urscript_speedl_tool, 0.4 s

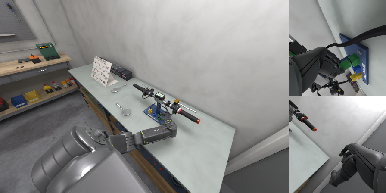R 385 533 15, 30 77 56, 37 -64 67, 31, tips 12 9 91, 13 69 91, 5 36 62, -8 34 55, -18 32 50. L 129 620 509, -63 34 70, -76 -6 -65, 6, tips 14 -26 105, 17 -49 106, 5 -41 106, -8 -36 47, -18 -35 42. Base. Head 43 40. Camera 692, 0 64 77, 100 0 0

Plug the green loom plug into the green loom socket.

speedl(in_tool([0.000, 0.000, 0.000, 0.00, 0.00, 0.00]), a=5) # right
rq_move(156) # right
set_thumb([0.000, 0.000, 0.000]) # right
set_index([0.000, 0.000, 0.000]) # right
set_middle([0.000, 0.000, 0.000]) # right
set_ring([0.000, 0.000, 0.000]) # right
set_little([0.000, 0.000, 0.000]) # right
speedl(in_tool([0.015, 0.001, 0.005, 0.03, 0.02, 0.07]), a=5) # left
rq_move(255) # left
set_thumb([0.000, 0.000, 0.000]) # left
set_index([0.000, 0.000, 0.000]) # left
set_middle([0.000, 0.000, 0.000]) # left
set_ring([0.000, 0.000, 0.000]) # left
set_little([0.000, 0.000, 0.000]) # left
set_base([0.000, 0.000, 0.000])
set_head([0.00, 0.00])
